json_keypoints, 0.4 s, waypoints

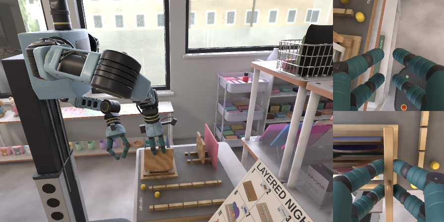R 383 -161 153, 14 -2 -99, 1 -100 2, 3, tips 19 -9 130, 19 10 130, -19 10 131, -19 -9 130. L 220 -115 109, 17 -60 -78, -98 -14 -11, 9, tips 19 13 131, 19 -13 131, -19 -13 131, -19 13 131. Base. Camera 352 -891 637, 8 92 -39, 99 -10 -2
{"right": {"points": [366.4, -158.1, 271.8, 383.2, -149.2, 152.8, 383.4, -172.1, 153.3], "thumb": [18.6, -9.2, 130.0], "index": [18.6, 10.0, 130.5], "middle": [-18.6, 9.8, 130.9], "ring": [-18.6, -9.4, 130.5]}, "left": {"points": [199.6, -43.2, 202.1, 205.7, -117.5, 106.9, 234.6, -113.4, 110.1], "thumb": [18.6, 12.5, 131.3], "index": [18.6, -13.0, 130.7], "middle": [-18.6, -12.8, 131.5], "ring": [-18.6, 12.8, 130.7]}, "base": [0.0, 0.0, 0.000]}

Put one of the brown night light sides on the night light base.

{"right": {"points": [369.4, -158.2, 265.9, 385.2, -150.9, 146.8, 385.4, -170.9, 147.3], "thumb": [18.6, 14.5, 115.5], "index": [18.6, -26.8, 101.7], "middle": [-18.6, -28.5, 102.3], "ring": [-18.6, 26.5, 103.2]}, "left": {"points": [200.2, -44.4, 202.4, 206.1, -118.1, 106.8, 234.7, -114.0, 109.8], "index": [18.6, -12.2, 130.6], "ring": [-18.6, 12.8, 130.6]}, "base": [0.1, -0.3, -0.001]}
